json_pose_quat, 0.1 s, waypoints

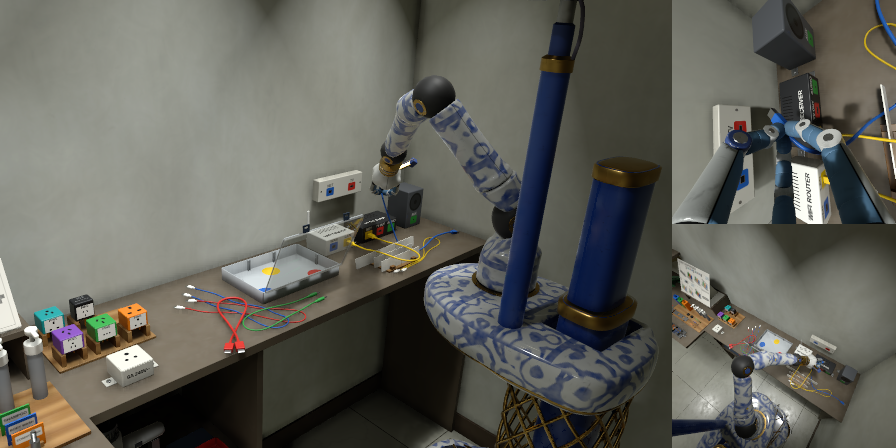R 618 -113 982, 57 -45 -69, -52 45 -73, 0, tips 0 -6 146, 9 4 147, -7 4 147. Base. Camera -658 1169 1556, 71 -61 -36, -64 -77 5
{"arm": {"position": [0.618, -0.113, 0.982], "rotation": [0.180, -0.388, 0.833, -0.352], "gripper": 0.000, "thumb": [0.000, -0.006, 0.146], "index": [0.009, 0.004, 0.147], "middle": [-0.007, 0.004, 0.147]}, "base": [0.000, 0.000, 0.000]}

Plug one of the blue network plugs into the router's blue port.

{"arm": {"position": [0.611, -0.043, 0.962], "rotation": [0.214, -0.472, 0.786, -0.338], "thumb": [0.000, -0.003, 0.144], "index": [0.001, 0.001, 0.143], "middle": [0.000, 0.000, 0.143]}, "base": [0.001, 0.000, 0.000]}
